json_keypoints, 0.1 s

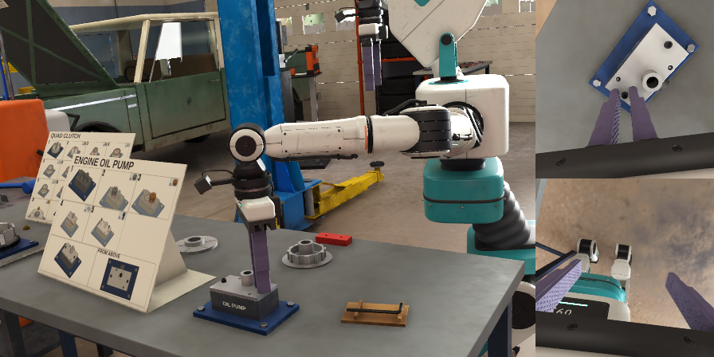R 279 -121 342, 0 0 -100, 0 -100 0, 128. L 377 644 69, 0 0 -100, 51 -86 0, 15. Base. Camera 21 1529 493, 34 -91 -24, -94 -32 -10
{"right": {"points": [279.1, -121.4, 461.6, 279.1, -47.3, 341.6, 279.1, -195.3, 341.5]}, "left": {"points": [377.1, 643.8, 189.5, 386.2, 629.4, 69.4, 368.3, 659.3, 69.5]}, "base": [0.0, 0.0, 0.000]}

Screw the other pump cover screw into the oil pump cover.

{"right": {"points": [279.1, -121.3, 461.5, 279.1, -47.3, 341.5, 279.1, -195.3, 341.5]}, "left": {"points": [377.1, 643.8, 189.3, 387.6, 630.4, 69.2, 366.7, 658.3, 69.3]}, "base": [0.2, 0.0, 0.000]}
